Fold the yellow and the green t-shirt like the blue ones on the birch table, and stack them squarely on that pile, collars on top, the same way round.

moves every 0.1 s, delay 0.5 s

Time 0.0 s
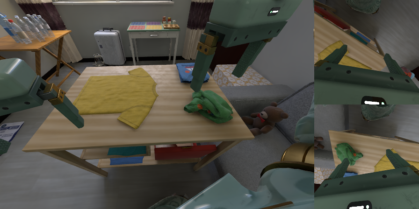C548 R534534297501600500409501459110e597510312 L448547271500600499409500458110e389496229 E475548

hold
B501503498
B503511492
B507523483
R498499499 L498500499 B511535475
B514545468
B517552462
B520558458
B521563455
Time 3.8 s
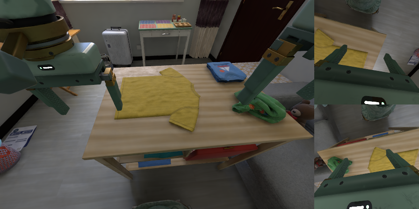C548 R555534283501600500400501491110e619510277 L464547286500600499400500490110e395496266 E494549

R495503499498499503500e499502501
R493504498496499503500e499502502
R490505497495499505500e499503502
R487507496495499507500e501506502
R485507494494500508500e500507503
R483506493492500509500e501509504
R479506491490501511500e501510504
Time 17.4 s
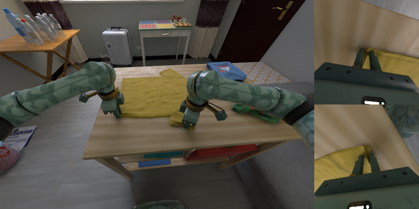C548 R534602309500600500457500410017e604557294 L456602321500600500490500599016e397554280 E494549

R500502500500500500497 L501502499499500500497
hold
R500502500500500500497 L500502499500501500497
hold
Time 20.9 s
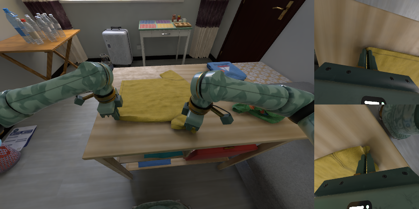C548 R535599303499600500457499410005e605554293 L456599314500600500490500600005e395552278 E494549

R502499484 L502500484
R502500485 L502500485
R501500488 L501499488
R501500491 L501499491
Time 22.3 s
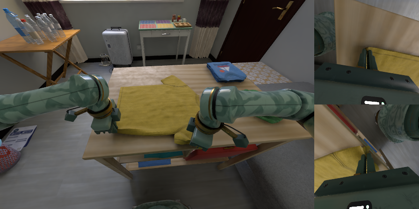C548 R536598287500600500457500410005e607553292 L458599299500600500490500600005e390550275 E494549

R499485509500493500500 L500494502
R499484511500492500500 L499494503498500499500e501500501
R499484513501491500500 L499494504
R499483515501491500500 L499495504498500500500
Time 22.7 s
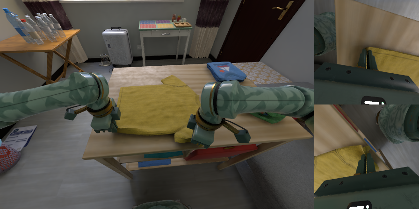C548 R536595289500600499462499408005e607550293 L458597300500600499490501599005e390549276 E494549

R499483516500490500500 L499494504498500500500
R499483519498489500500e495496504 L499494505496500500500
R498483522496489501500 L499494506495500499500
R498484525495489501500 L499495508494500499500
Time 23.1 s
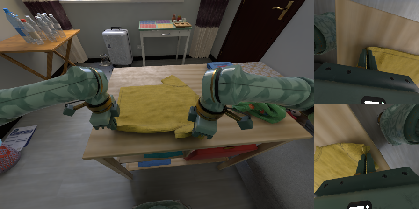C548 R536589293500600499471499404005e607547294 L457595301501600497490503599005e391548276 E494549

R498484528495488500500 L499495509493500500500
R498487529495487500500e488489508 L499496509493500500500
R498492529495488500500e489486507 L499497509493500499500
R497498529494488501500e488490507 L499499509492500499500
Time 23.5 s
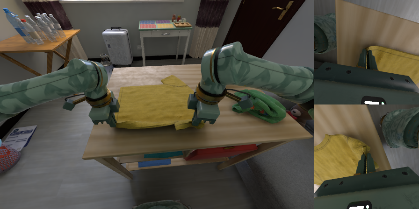C548 R536582301500600498485498401005e605544295 L457593303501600492490508599005e391547277 E494549

R497504528493489501500 L499500509491500499500
R497511527493489502500e484503508 L499502509490500499500
R497514527493489502500e482505508 L498503509490500499500
R497515525494489502500e481508508 L499503507491500499500
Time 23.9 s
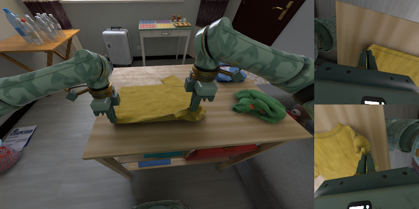C548 R535576313501599489503489401005e601541298 L457591307502598482490518598005e394545279 E494549

R497516522494490501500e480507508 L499503506491500500500
R498517519495491501500e481505507 L499503506492500500500
R498516517495492500500 L500502505493500499500
R498515514495494500500 L500503504494500499500
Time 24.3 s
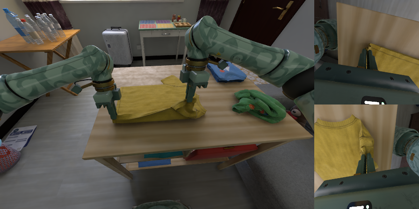C548 R534579325501598479519479404005e595539301 L456592311503595469491532594005e398544282 E494549

R498515513496494500500 L500503503494500499500
R499514511496495500500 L499503503494500500500
R499512510497495500500e484501504 L500503502495500500500
R499511508497496500500e485500503 L500503502496500500500
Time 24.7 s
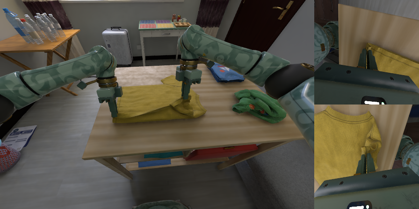C548 R533586335504595469534470411005e584541305 L456593314504590456491544589005e404544286 E494549

R499510507498496500500 L500503501496500500500e507493504
R499509505498497500500 Le504492502
R500507503498498500500
R500503501 L500499500
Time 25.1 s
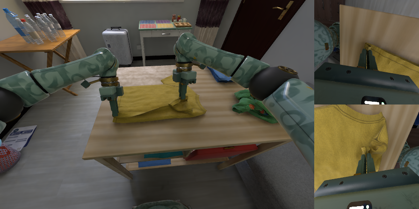C548 R532592339506593463540464416005e578544306 L456595316505586449491551585005e407544287 E494549

R500501500500499500500
hold
hold
R499499501 L500499501501500500500
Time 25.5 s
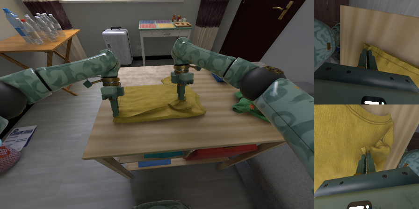C548 R532596342508591460544461419004e572545307 L455596316505584445491555583005e409542289 E494549

R499499504 L500500503503500500500
R498499506 L499500505504500500500
R498499507 L499500506504500500500
R498499506 L499500506504500500500
R498499505 L500500504504500500500
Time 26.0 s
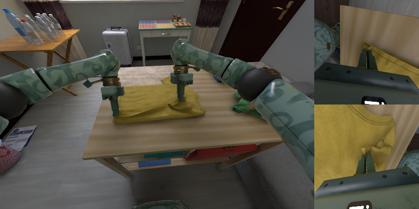C548 R532597343508591460545461420004e571545307 L455596316505584445491555583005e410542289 E494549

L500500502
hold
hold
hold
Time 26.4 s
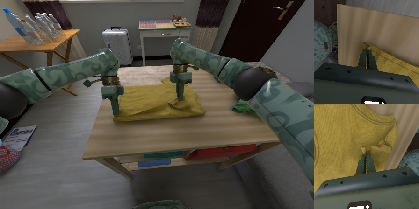C548 R531597345508591460545460420004e566545308 L455596319505586450491550586005e409543289 E494549

R500500500500500501528 L500499499500500501528
hold
R501499499500500500500 L500500499500500500500
hold
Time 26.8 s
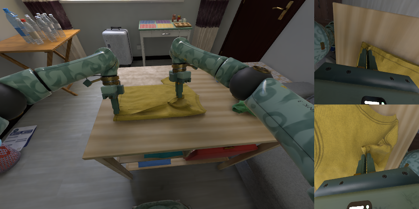C548 R530597346508591460545461420004e565545308 L455596320505588452491548587005e409543289 E494549

R500499500 L499499500
R499500502501500501500 L500499502501500500500
R498499503502500501500 L500499504502500500500
R498499504503500501500 L500499506503500500500
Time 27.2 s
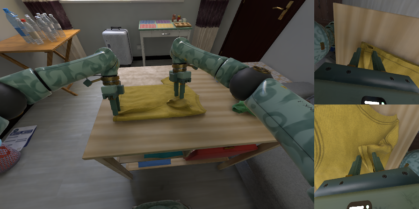C548 R531597346508591460545461420032e565545308 L455596320505588452491548587033e409543289 E494549

R498498506504500502500 L499498507504500501500
R498497507505500502500 L499497508505500501500
R498496507505501502500 L499496509506500500500
R498496507506501503500 L499496510506500500500
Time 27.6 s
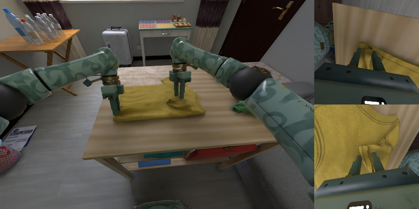C548 R530597347507592461545462419032e565545308 L455596321505588453491547588033e409543289 E494549

R499495507507500502500 L499495509508500501500
R500493507508500501500 L500492509510500501500
R500490506508500501500 L499490509511500501500
R500487506509500501500 L499488509512500501500
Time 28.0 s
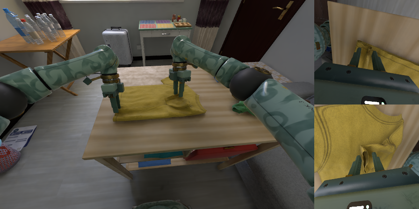C548 R529596350505594466546468417032e565545308 L455596324504591458491542590033e409543289 E494549

R500485506509500501500 L499486509512500501500
R501484506508500501500 L499483508511500501500
R502484505507500501500 L499482507510500501500
R502484504507500501500 L499483506510500501500
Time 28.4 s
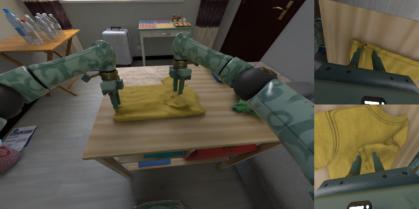C548 R529593353503597477546479414032e570545308 L454593329503596471490529595033e407542288 E494549

R502484503507500501500 L499484506509500501500
R502484503506500500500 L500484505508500501500
R502486502505500500500 L500487503506500501500
R501489502504500501500 L500489502505500501500
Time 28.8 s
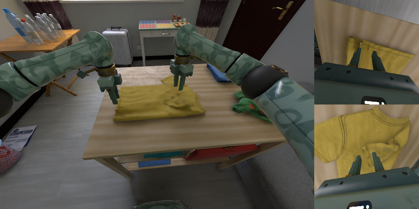C548 R529587356501599489547490412032e574543307 L454587332502599487490513599033e404539287 E494549

R501493501 L500492501
L500496500502500500500
hold
hold
